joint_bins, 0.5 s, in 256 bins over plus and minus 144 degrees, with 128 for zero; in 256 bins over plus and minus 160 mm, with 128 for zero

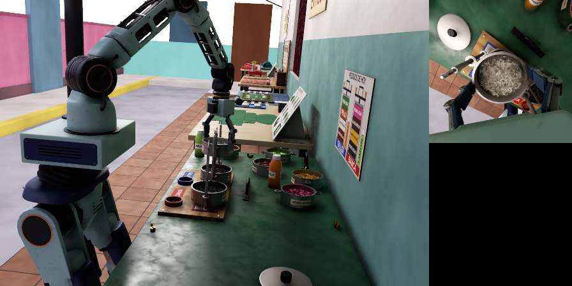R joints -48 44 11 93 -11 44 12, 334 442 161, -1 0 -100, 77 -63 0, 122. Torso joints 422. Base. Camera 492 -1027 548, -11 96 -25, 99 13 5

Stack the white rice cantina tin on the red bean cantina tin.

127 134 127 128 127 123 129 208 128 128 128 128
